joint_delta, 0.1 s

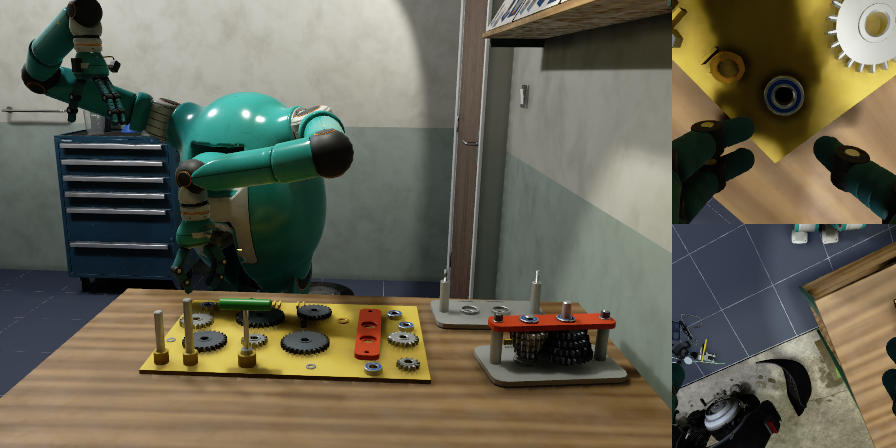R joints 107 72 -46 115 126 -115 -11, 315 -198 402, 0 0 -100, 0 100 0, 126, tips 0 -75 146, 12 74 147, -12 74 147. L joints 84 55 -81 121 -98 80 64, 363 127 62, -1 1 -100, 94 -35 -1, 38, tips 0 28 145, 12 -27 146, -12 -27 146. Torso joints 479. Base. Camera 1348 933 507, -87 -42 -24, -44 90 1

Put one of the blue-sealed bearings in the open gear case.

L488506513499500506665501t500501500i500500500m500500500 B500500500
